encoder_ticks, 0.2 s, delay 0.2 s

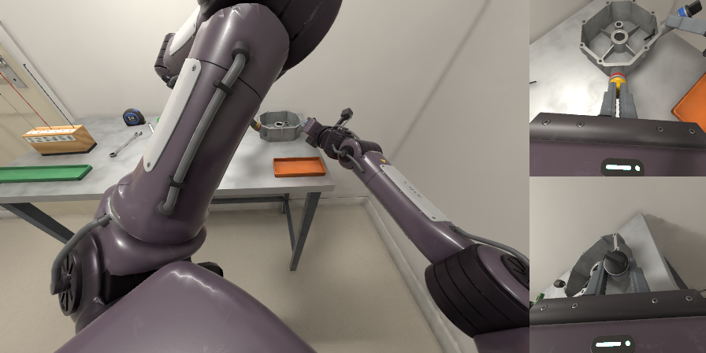R joints 81 -20 -79 38 -14 -5 -68, 669 354 65, 54 81 -24, 58 -56 -59, 29. L joints 140 -10 109 113 70 -2 -17, 504 471 103, 71 4 -71, -4 -99 -9, 4. Torso joints 472. Camera 116 58 387, 53 49 -69, 67 -74 0
2966,1826,1148,2480,1884,1995,1270,29,3647,1932,3283,3334,2841,2021,1851,4,472

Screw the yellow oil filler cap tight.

2966,1825,1148,2479,1883,1995,1270,1,3651,1936,3289,3335,2835,2019,1318,0,472
